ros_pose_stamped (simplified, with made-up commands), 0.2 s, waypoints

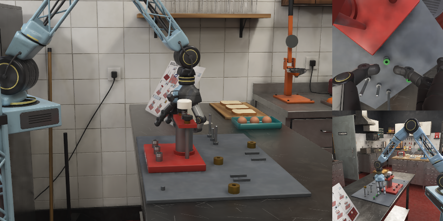R 561 -354 70, 0 0 -100, -9 100 0, 32, tips 0 -31 159, 30 124 157, 0 24 160, -30 125 157. Base. Camera -505 -1506 465, 63 75 -20, 77 -64 0
pose: {position: {x: 0.5611, y: -0.3539, z: 0.0697}, orientation: {x: -0.047, y: 0.999, z: -0.001, w: 0.002}}
gripper: {position: 0.0316}
thumb: {thumb_x: 0.0000, thumb_y: -0.0310, thumb_z: 0.1589}
index: {index_x: 0.0303, index_y: 0.1244, index_z: 0.1567}
middle: {middle_x: 0.0000, middle_y: 0.0239, middle_z: 0.1600}
ring: {ring_x: -0.0303, ring_y: 0.1246, ring_z: 0.1568}
base: {forward: 0.0000, left: 0.0000, turn_left: 0.000}

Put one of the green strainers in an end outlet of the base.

pose: {position: {x: 0.5612, y: -0.3540, z: 0.0619}, orientation: {x: -0.047, y: 0.999, z: -0.001, w: 0.002}}
gripper: {position: 0.0274}
thumb: {thumb_x: 0.0000, thumb_y: -0.0267, thumb_z: 0.1584}
middle: {middle_x: 0.0000, middle_y: 0.0234, middle_z: 0.1599}
ring: {ring_x: -0.0303, ring_y: 0.1246, ring_z: 0.1570}
